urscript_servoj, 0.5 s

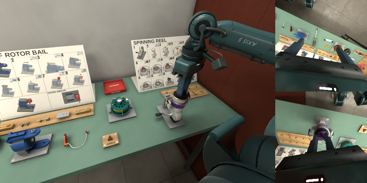R joints 134 82 -114 123 -74 104 -150, 328 -356 184, 0 0 -100, -20 98 0, 24. L joints -9 132 29 92 133 -102 21, 379 365 354, 0 0 -100, 0 100 0, 110. Torso joints 305. Base. Head -29 38. Camera 105 -42 445, 69 -38 -62, -48 -88 0
servoj([2.3453, 1.4340, -1.9912, 2.1505, -1.2926, 1.8106, -2.6163]) # right
rq_move(199) # right
servoj([-0.1575, 2.3002, 0.5059, 1.5980, 2.3156, -1.7737, 0.3581]) # left
rq_move(0) # left
set_torso([0.305])
set_base([0.000, 0.000, 0.0000])
set_head([-0.5039, 0.6669])

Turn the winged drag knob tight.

servoj([2.3459, 1.4332, -1.9914, 2.1511, -1.2910, 1.8074, -2.6109]) # right
rq_move(253) # right
set_base([0.000, 0.000, 0.0002])
